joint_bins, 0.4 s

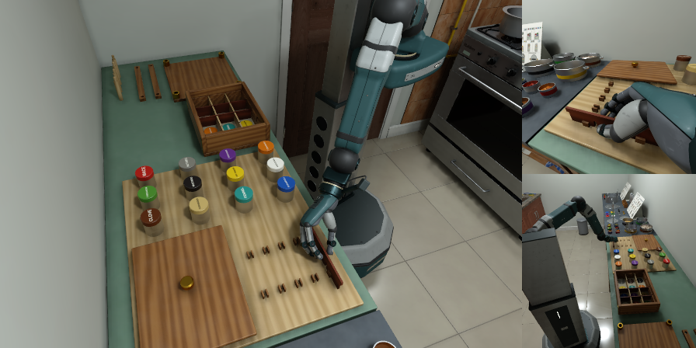R joints 65 64 91 -30 58, 387 -610 42, 66 -21 -72, -30 -95 0, 15, tips 15 31 124, 24 62 125, 6 62 126. Torso joints 750. Base. Camera 677 -1020 767, -58 43 -70, 59 80 1

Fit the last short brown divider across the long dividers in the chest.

128 128 128 128 128 0 128 135 129 128 121 128 128 120 128 128 128 128 128
